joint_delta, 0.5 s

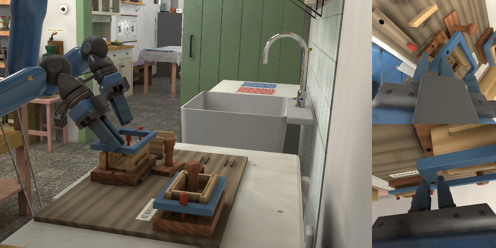R joints -38 -12 129 -25 -81 33, 440 -53 111, 68 0 -73, -1 100 -1, 18. L joints -9 -20 143 7 -90 52, 390 135 127, 51 -21 -83, 51 -71 49, 23. Torso joints 712. Base. Camera 825 -974 397, -22 95 -23, 97 24 4

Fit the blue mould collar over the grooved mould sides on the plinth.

R503487481499536514482 B500500500
